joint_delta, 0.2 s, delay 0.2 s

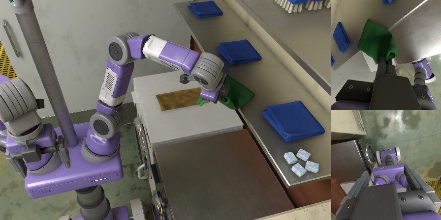R joints -62 29 -34 54 -1 111 30, 363 9 1492, 0 0 -100, 0 -100 0, 94. L joints 49 -9 12 84 -47 94 7, 170 549 1435, -37 39 -84, 63 -56 -54, 6. Torso joints 393. Camera 835 198 2091, -69 17 -70, 25 97 0

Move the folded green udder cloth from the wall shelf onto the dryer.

L482572523434599555674494
